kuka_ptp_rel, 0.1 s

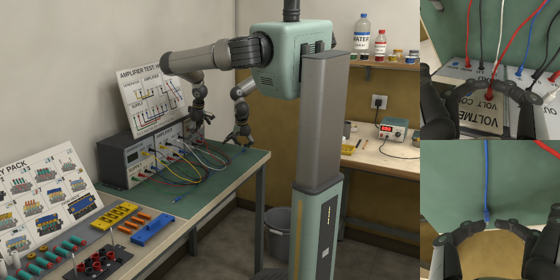R joints 65 24 -107 92 -71 -37 139, 458 -158 30, 17 -20 -96, 93 36 8, 13, tips 0 -16 129, 23 102 130, 0 15 130, -23 102 129. L joints 80 17 -107 82 -59 -20 82, 596 50 133, 27 -5 -96, -30 94 -14, 3, tips 0 12 129, 23 -102 130, 0 -9 131, -23 -102 130. Torso joints 931. Base. Camera -892 1245 815, 70 -61 -36, -66 -75 -3

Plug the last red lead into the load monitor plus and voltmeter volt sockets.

R: GRIP(13.2)
L: PTP_REL {A1 0.00, A2 -0.06, A3 0.01, A4 -0.33, A5 0.07, A6 0.16, A7 -0.25}
L: GRIP(0.4)
L: SET_thumb({thumb_x 0.0, thumb_y -1.1, thumb_z 0.1})
L: SET_middle({middle_x 0.0, middle_y 1.2, middle_z 0.0})
